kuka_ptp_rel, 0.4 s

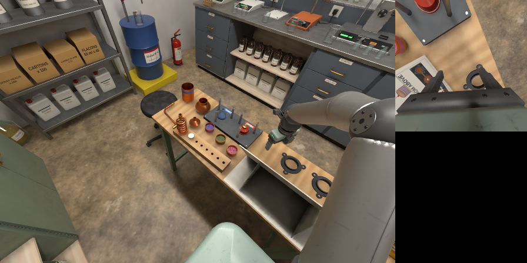R joints -20 43 9 96 -14 39 -29, 552 246 100, 8 -1 -100, 91 -41 7, 85. Torso joints 542. Base. Head 46 53. Camera -16 203 765, 42 43 -80, 71 -70 0

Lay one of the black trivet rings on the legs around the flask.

PTP_REL {A1 17.29, A2 0.91, A3 6.98, A4 8.69, A5 6.56, A6 -16.95, A7 -7.93}
